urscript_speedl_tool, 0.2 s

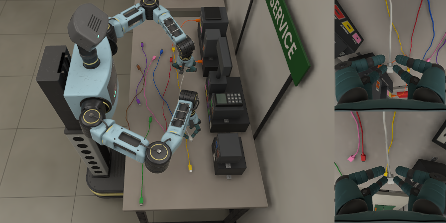R 108 1153 597, 7 97 -25, 97 0 25, 17, tips 19 -17 109, 19 17 109, -19 14 130, -19 -13 129. L 103 1111 966, 7 97 25, -96 -1 28, 17, tips 19 17 109, 19 -16 109, -19 -14 130, -19 13 129. Base. Camera 1270, 0 85 53, 100 -1 0

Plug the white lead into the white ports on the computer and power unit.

speedl(in_tool([-0.074, -0.024, 0.047, -0.29, 0.00, -1.05]), a=5) # right
rq_move(215) # right
set_thumb([0.000, 0.000, 0.000]) # right
set_index([0.000, 0.000, 0.000]) # right
set_middle([0.000, 0.000, 0.000]) # right
set_ring([0.000, 0.000, 0.000]) # right
speedl(in_tool([0.241, -0.097, -0.013, 0.28, -0.01, 0.98]), a=5) # left
rq_move(216) # left
set_thumb([0.000, 0.000, 0.000]) # left
set_index([0.000, 0.000, 0.000]) # left
set_middle([0.000, 0.000, 0.000]) # left
set_ring([0.000, 0.000, 0.000]) # left
set_base([0.000, 0.000, 0.00])
